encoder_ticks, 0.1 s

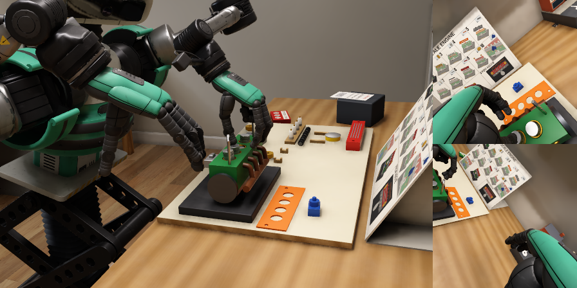R joints 122 93 -76 107 107 -83 -12, 458 -398 1028, 1 1 -100, 87 50 1, 96, tips 15 -12 123, 21 106 124, 4 106 125, -13 107 122, -28 104 102. L joints 130 19 -96 111 76 -85 94, 474 -54 943, -1 0 -100, -100 -1 1, 29, tips 15 -24 124, 24 -69 125, 6 -69 125, -10 -40 66, -21 -39 59. Torso joints 142. Base. Camera 759 -907 1256, -35 87 -34, 93 36 -6
3436,3111,1183,3268,3270,1104,1911,96,15,-12,123,21,106,124,4,106,125,-13,107,122,-28,104,102,3523,2263,958,3316,2913,1075,3117,29,15,-24,124,24,-69,125,6,-69,125,-10,-40,66,-21,-39,59,142,0,0,2048

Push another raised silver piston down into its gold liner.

3436,3108,1184,3265,3270,1103,1911,96,15,-12,123,21,106,124,4,106,125,-13,107,122,-28,104,102,3528,2259,940,3318,2911,1089,3125,29,15,-24,124,24,-69,125,6,-69,125,-10,-40,66,-21,-39,59,141,0,0,2048
